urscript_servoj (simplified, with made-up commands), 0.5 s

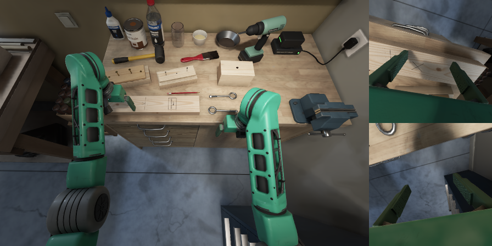R joints -6 -30 85 56 125 142 130, 436 -191 63, 0 0 -100, 0 -100 0, 104. L joints 6 8 58 43 127 139 121, 551 292 63, 0 0 -100, 0 100 0, 104. Torso joints 583. Base. Camera 256 1 630, 37 1 -93, 2 -100 0
right: servoj([-0.1020, -0.5292, 1.4789, 0.9693, 2.1730, 2.4792, 2.2752])
right: rq_move(0)
left: servoj([0.1011, 0.1369, 1.0088, 0.7450, 2.2152, 2.4228, 2.1143])
left: rq_move(0)
set_torso([0.583])
set_base([0.000, 0.000, 0.0000])

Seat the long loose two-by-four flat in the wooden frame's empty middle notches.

right: servoj([-0.1319, -0.4705, 1.4979, 0.8974, 2.1634, 2.4913, 2.1690])
left: servoj([0.1088, 0.1465, 1.0321, 0.7146, 2.2127, 2.4267, 1.9849])
